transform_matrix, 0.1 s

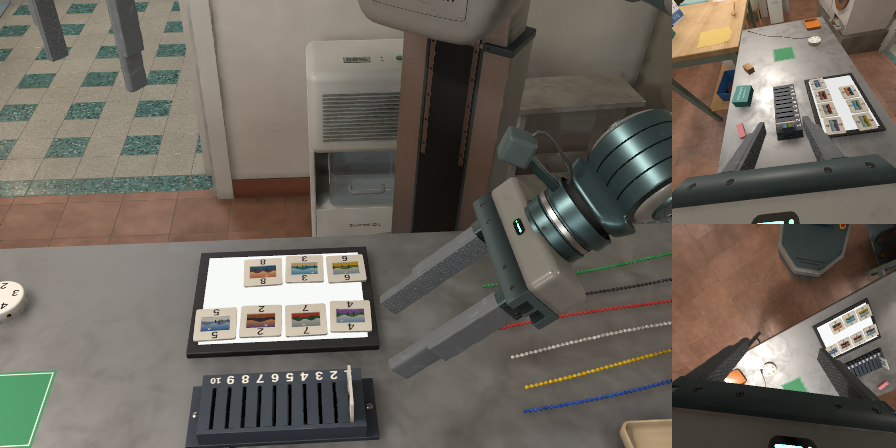R 651 -144 265, 0 0 -100, 0 100 0, 128. L 706 311 136, 43 -57 -70, -80 -60 0, 68. Camera 1087 495 612, -64 -43 -64, -56 83 0
right matrix: -1.000 0.002 -0.002 0.651 0.002 1.000 -0.002 -0.144 0.002 -0.002 -1.000 0.265; gripper: 0.128
left matrix: 0.422 -0.798 0.430 0.706 -0.559 -0.602 -0.570 0.311 0.714 0.000 -0.700 0.136; gripper: 0.068

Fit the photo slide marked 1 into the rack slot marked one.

right matrix: -1.000 0.001 -0.001 0.651 0.001 1.000 -0.001 -0.144 0.001 -0.001 -1.000 0.265
left matrix: 0.423 -0.799 0.427 0.704 -0.560 -0.601 -0.570 0.314 0.712 0.002 -0.702 0.158
